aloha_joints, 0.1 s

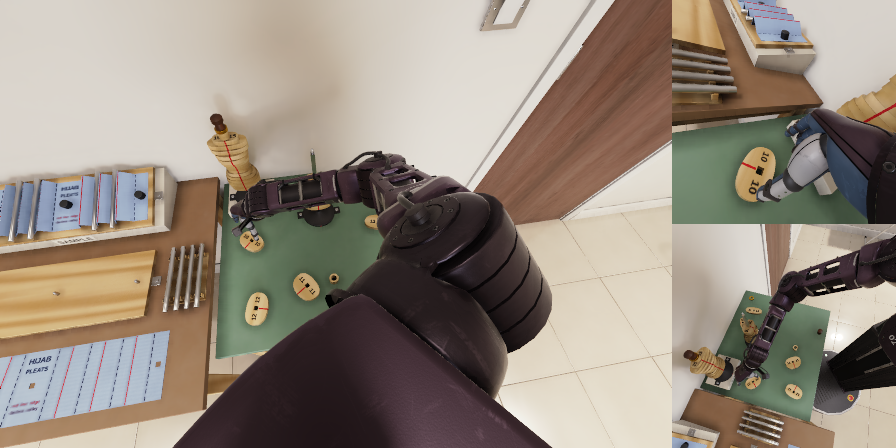R joints 37 40 -67 83 29 -42 58, 520 -160 64, -4 17 -98, 100 -1 -4, 51, tips 12 -4 104, 12 83 106, 5 36 62, -9 34 56, -18 33 50. Torso joints 766. Base. Head -49 61. Camera 94 -53 730, 32 -37 -87, -76 -65 0
[0.640, 0.698, -1.163, 1.440, 0.506, -0.725, 1.005, 0.63, 0.012, -0.004, 0.104, 0.012, 0.083, 0.106, 0.005, 0.036, 0.062, -0.009, 0.034, 0.056, -0.018, 0.033, 0.050, 0.766, 0.000, 0.000, 0.000, -0.858, 1.058]

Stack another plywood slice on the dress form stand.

[0.488, 0.617, -0.984, 1.490, 0.206, -0.911, 1.408, 0.64, 0.012, -0.004, 0.104, 0.012, 0.083, 0.106, 0.005, 0.036, 0.063, -0.009, 0.034, 0.056, -0.018, 0.033, 0.050, 0.766, 0.000, 0.000, 0.000, -0.857, 1.058]
